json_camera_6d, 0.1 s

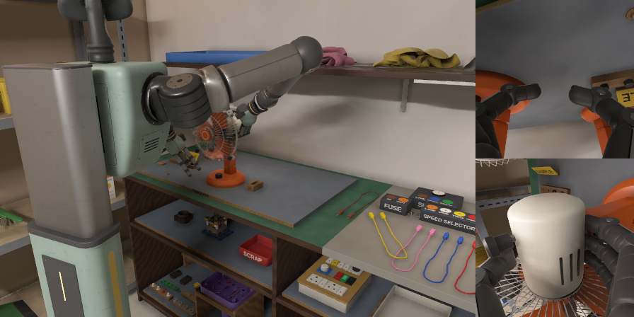R -30 -128 1496, -60 41 68, 49 87 -8, 67, tips 0 -47 144, 23 36 146, 0 37 146, -23 38 146. L -225 25 1570, 34 75 57, -52 -36 78, 28, tips 0 24 129, 23 -102 129, 0 -22 131, -23 -103 129. Base. Camera 1369, -2 -95 -31
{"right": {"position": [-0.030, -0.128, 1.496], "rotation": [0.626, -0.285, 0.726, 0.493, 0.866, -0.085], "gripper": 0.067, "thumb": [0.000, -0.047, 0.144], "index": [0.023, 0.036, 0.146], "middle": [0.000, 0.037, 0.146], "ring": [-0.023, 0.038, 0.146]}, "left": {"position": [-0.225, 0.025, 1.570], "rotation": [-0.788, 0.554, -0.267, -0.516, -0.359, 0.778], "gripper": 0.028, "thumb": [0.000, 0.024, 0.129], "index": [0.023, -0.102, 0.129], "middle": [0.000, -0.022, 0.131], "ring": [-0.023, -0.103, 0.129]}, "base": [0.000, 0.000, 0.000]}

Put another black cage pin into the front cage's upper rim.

{"right": {"position": [-0.031, -0.122, 1.496], "rotation": [0.629, -0.275, 0.728, 0.493, 0.864, -0.099], "gripper": 0.052, "thumb": [0.000, 0.001, 0.130], "index": [0.023, 0.012, 0.140], "middle": [0.000, 0.012, 0.141], "ring": [-0.023, 0.013, 0.140]}, "left": {"position": [-0.233, 0.006, 1.624], "rotation": [-0.903, 0.365, -0.224, -0.366, -0.385, 0.847], "gripper": 0.028, "thumb": [0.000, 0.023, 0.129], "index": [0.023, -0.102, 0.130], "middle": [0.000, -0.022, 0.131], "ring": [-0.023, -0.103, 0.128]}, "base": [0.000, 0.000, 0.000]}
